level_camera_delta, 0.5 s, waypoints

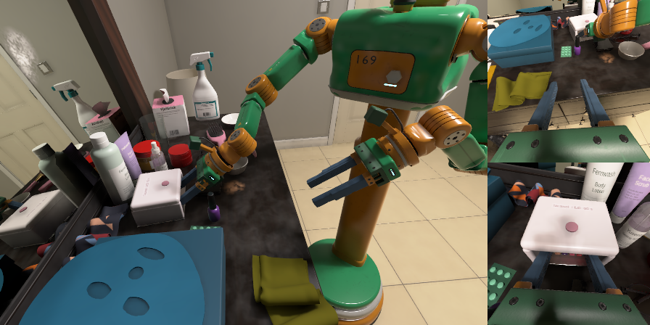R -205 416 472, -80 58 -15, -17 0 98, 57. L 123 324 368, -82 56 3, 2 -1 100, 44. Camera 436, -3 56 83, 100 6 0

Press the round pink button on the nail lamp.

R507497502500500500508 L500500500
